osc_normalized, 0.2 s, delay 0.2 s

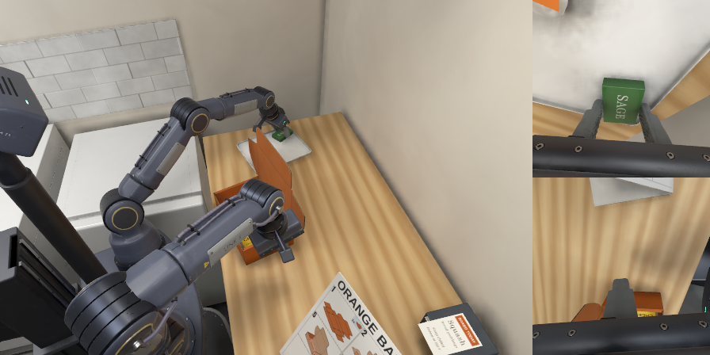R 404 -172 202, 21 1 -98, -98 0 -21, 0. L 701 437 28, 38 13 -91, -33 94 0, 48. Base. Camera 209 -587 933, 26 65 -72, 90 -43 -6

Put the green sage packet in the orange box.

[0.000, 0.000, 0.000, 0.000, 0.000, 0.000, 1.00, -0.092, -0.037, 0.205, -0.003, 0.005, -0.014, 0.17, 0.000, 0.000, 0.000]
